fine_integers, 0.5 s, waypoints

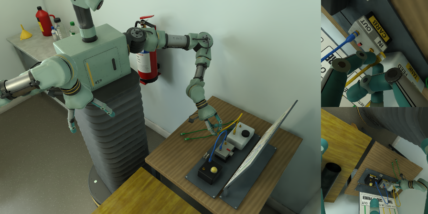R 338 -185 1278, -15 22 -96, -20 95 25, 142, tips 0 -82 147, 71 41 147, -71 41 147. L 507 355 905, 72 0 -69, -69 3 -72, 17, tips 0 -29 102, 11 0 146, -10 1 145. Base. Camera 1003 -361 1890, -58 43 -69, 63 78 -4
33829,-18511,127758,3278,-29751,-3609,14210,0,-8182,14668,7069,4080,14675,-7070,4080,14674,50719,35459,90543,-17155,17715,-7358,1691,0,-2876,10205,1057,21,14581,-999,86,14514,0,0,0

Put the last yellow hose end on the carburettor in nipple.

33822,-18518,127769,3281,-29751,-3629,14210,0,-8180,14669,7068,4079,14675,-7068,4079,14675,55093,35789,91743,-16129,15840,-8801,1906,0,-2867,10213,-1074,388,13351,1151,410,13327,-7,-24,0
